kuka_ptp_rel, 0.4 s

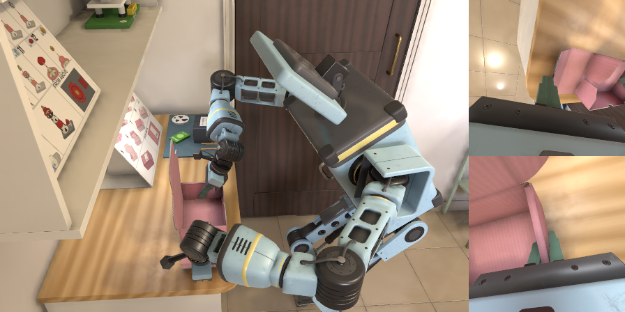R joints 130 29 -109 118 57 -79 105, 523 -109 23, 49 -7 -87, -16 -99 0, 10. L joints 123 49 -92 88 -73 77 -150, 572 243 61, -4 -34 -94, -11 -93 34, 0. Torso joints 297. Base. Camera 631 908 915, -18 -79 -58, -98 22 0

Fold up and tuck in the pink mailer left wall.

R: PTP_REL {A1 -0.20, A2 -0.11, A3 -0.12, A4 -0.09, A5 -0.17, A6 0.06, A7 0.11}
R: GRIP(8.6)
L: PTP_REL {A1 -2.41, A2 -2.41, A3 1.83, A4 1.33, A5 5.82, A6 -5.92, A7 1.32}
L: GRIP(0.2)
SET_torso({t1 1.6})
